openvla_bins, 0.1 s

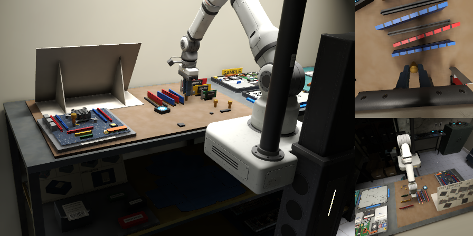R 43 -118 1639, -5 92 40, -41 -38 83, 18. Base. Camera 1430, 6 -92 -39

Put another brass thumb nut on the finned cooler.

128 123 125 128 128 128 31 128 128 128
